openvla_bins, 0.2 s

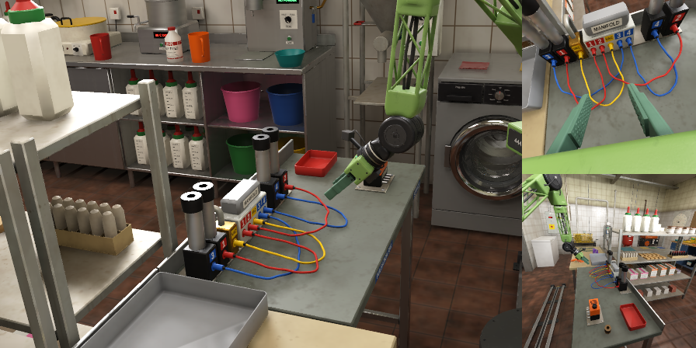R 183 41 1556, -60 58 55, 40 -39 83, 60. Base. Camera 845, -7 -92 -39

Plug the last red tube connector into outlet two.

done
